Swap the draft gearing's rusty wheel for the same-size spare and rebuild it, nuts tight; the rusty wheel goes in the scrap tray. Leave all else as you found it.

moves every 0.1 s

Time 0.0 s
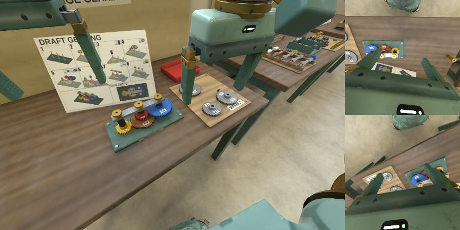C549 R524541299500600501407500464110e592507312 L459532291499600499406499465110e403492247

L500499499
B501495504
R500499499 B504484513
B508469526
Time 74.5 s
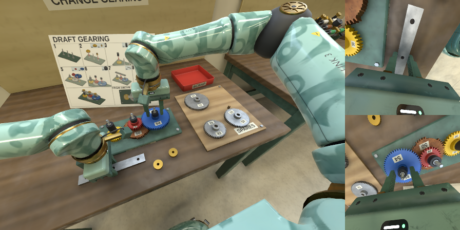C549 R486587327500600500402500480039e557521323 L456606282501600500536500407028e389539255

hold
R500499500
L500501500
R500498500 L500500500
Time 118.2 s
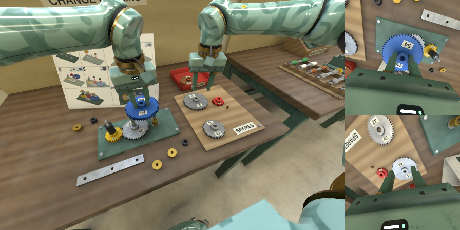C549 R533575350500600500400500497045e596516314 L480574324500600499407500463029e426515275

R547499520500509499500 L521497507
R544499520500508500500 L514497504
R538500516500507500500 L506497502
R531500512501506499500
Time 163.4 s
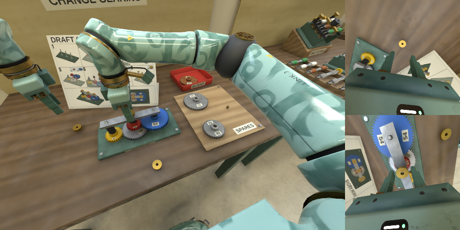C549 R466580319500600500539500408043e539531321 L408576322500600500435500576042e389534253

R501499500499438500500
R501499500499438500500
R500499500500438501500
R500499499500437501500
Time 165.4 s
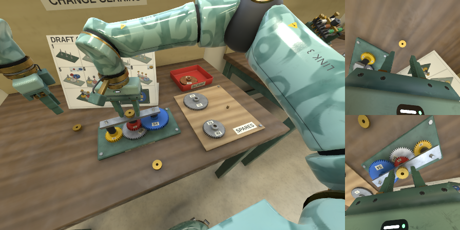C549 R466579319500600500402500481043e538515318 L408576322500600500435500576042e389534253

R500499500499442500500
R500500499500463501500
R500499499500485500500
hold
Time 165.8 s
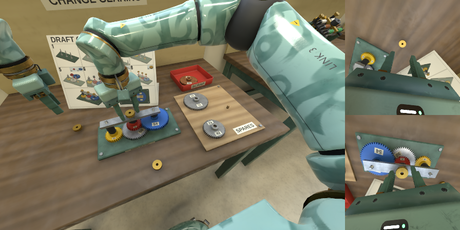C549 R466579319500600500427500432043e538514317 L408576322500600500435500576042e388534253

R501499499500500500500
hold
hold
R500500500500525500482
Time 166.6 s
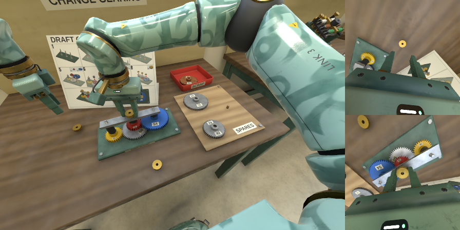C549 R466579319500600500400500505031e538515318 L408576322500600500435500576042e388534253

R500500499500562500500
R500500499500563500500
R500500499500562500500
R500500499500563500500
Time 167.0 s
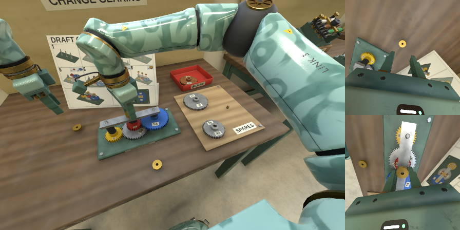C549 R466580319500600500441500581031e539518319 L408576322500600500435500576042e388534253

R500500499500563500500
R500500499500563500500
R500500499500562500500
R500500499500562500500
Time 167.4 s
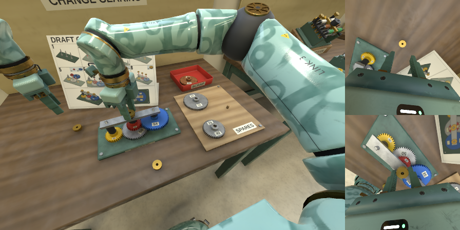C549 R466580319500600500527500596031e539521320 L408576322500600500435500576042e388534253

R500500499500563499500
R500500499500562499500
R500500499501562499500
R500500499501562500500
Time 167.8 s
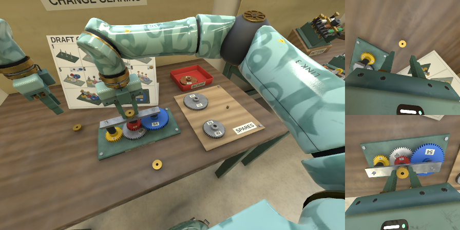C549 R466580319500600500592500539031e539523320 L408576322500600500435500576042e388534253

R500500499501563499500
R500500499500562499500e500513502
R500500499500563500500
R500500499500562500500
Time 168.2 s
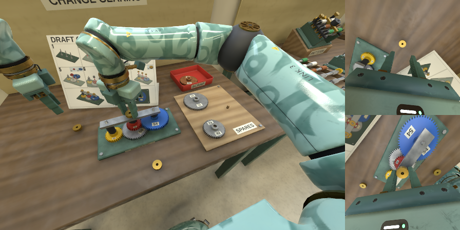C549 R466580319500600500588500452031e539528321 L408576322500600500435500576042e389534253

R500500499500563500500
R500500499500562500500
R500500499500554500512
R500500499500512500500
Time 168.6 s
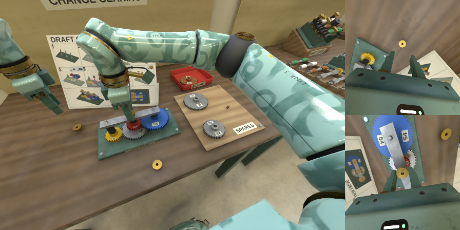C549 R466580319500600500520500402040e539532321 L408576322500600500435500576042e389534253

R500500499500467500500
R500499499500443500500
R500499499500438500500
R500499500500437501500
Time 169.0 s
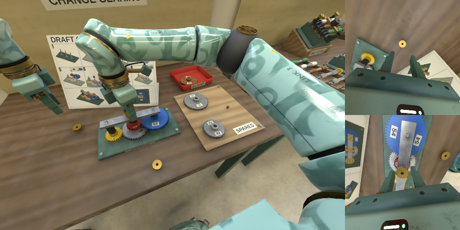C549 R466580319500600500575500434043e539528321 L408576322500600500435500576042e388534253

R501499500499437501500
R501499500499438500500
R500499500500438500500
R500499499500438501500
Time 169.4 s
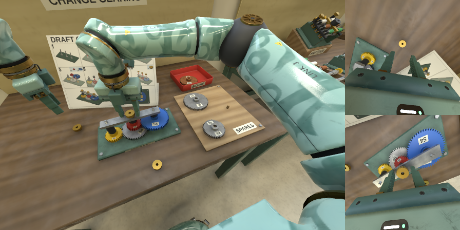C549 R466580319500600500599500517043e539524320 L408576322500600500435500576042e389534253

R500499499500437501500
R501499500500437500500
R500499500500438500500
R500499500500438501500
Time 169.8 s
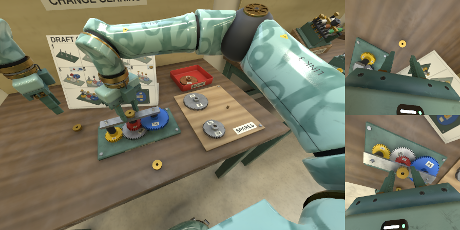C549 R466580319500600500547500588043e539520319 L408576322500600500435500576042e389534253

R501500499500438501500
R501499499500438500500
R500499499500437500500
R500499500499437500500e499498499
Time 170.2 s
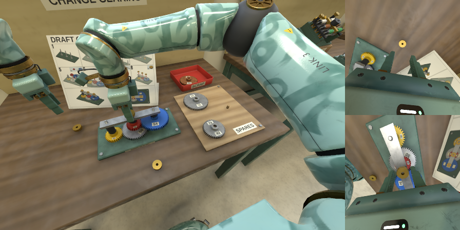C549 R466580319500600500460500592043e539518319 L408576322500600500435500576042e389534253

R500499500499438500500
R500499499500438500500
R500499499500437501500
R501500499500437500500
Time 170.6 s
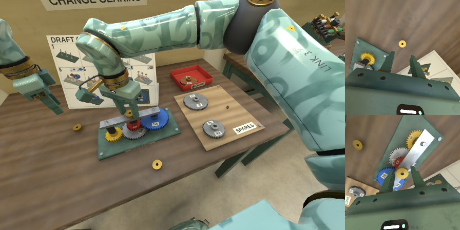C549 R466580319500600500403500526043e538516318 L408576322500600500435500576042e389534253

R501500500500438500500
R500499499500438500500
R500499499499442500500
R500499499499463500500
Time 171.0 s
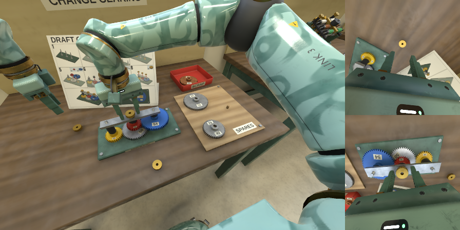C549 R466580319500600500419500442043e538515318 L408576322500600500435500576042e389534253

R500499500500486500500
hold
R501500499500500500500
R501500499500504500483
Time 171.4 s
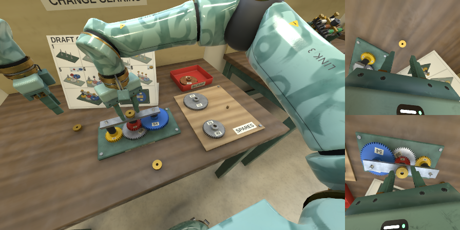C549 R466580319500600500427500432043e538515317 L408576322500600500435500576042e389534253

R500500500500525500500
R500499500500548500500
R500499499501560500500
R500499499501562500500
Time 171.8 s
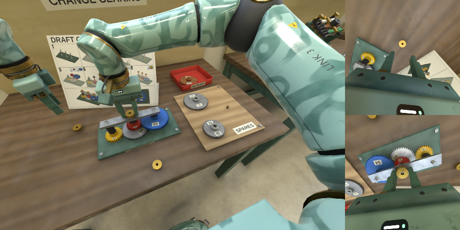C549 R466580319500600500402500482031e538515318 L408576322500600500435500576042e389534253

R500499499500562500494
R500499499500562500500
R500499499500563500500e499509503
R500499499500563500500
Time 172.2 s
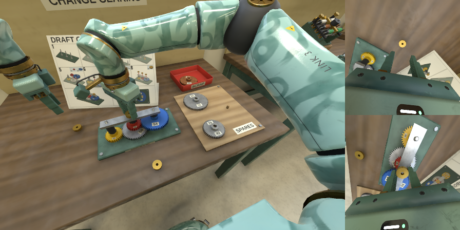C549 R466580319500600500425500566031e539517319 L408576322500600500435500576042e389534253

R500499499500562500500
R500499499500563500500
R500499499500562500500
R500499499500563500500
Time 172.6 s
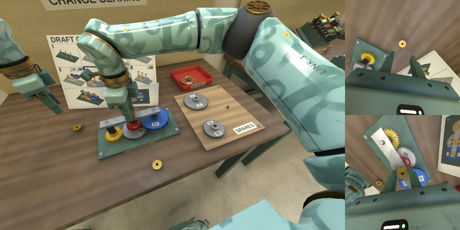C549 R466580319500600500505500600031e539520319 L408576322500600500435500576042e389534253

R500499499500563499500
R500499499500563499500
R500499499500562500500
R500499499501562500500
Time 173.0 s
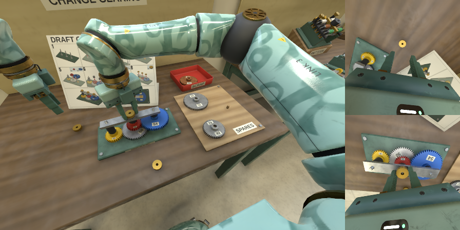C549 R466580319500600500582500558031e539523320 L408576322500600500435500576042e389534253

R500499499501562500500
R500500499500563499500
R500500499500562499500
R500500499500562499500
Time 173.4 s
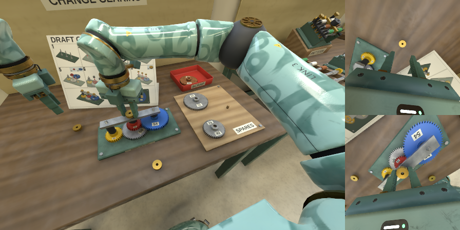C549 R466580319500600500596500472031e539526321 L408576322500600500435500576042e388534253

R500500499500562499500e500514502
R500500499500562500500
R500500499500562500500
R500500499500555500512
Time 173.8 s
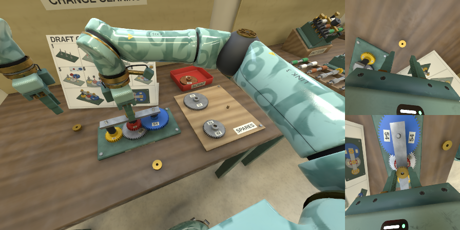C549 R467580319500600500538500408031e539531321 L408576322500600500435500576042e388534253

R500500499500513500500
R500500499500467500500
R500500499500442500500
R500499499500437500500
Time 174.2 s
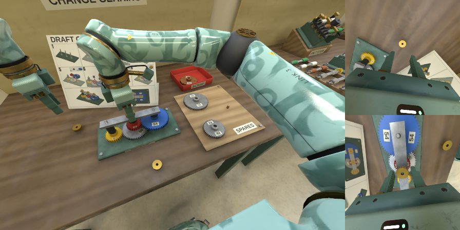C549 R466580319500600500558500419043e539530321 L408576322500600500435500576042e388534253

R500499499500438500500
R500499499500438500500
R500499500499437501500
R500499500499437501500
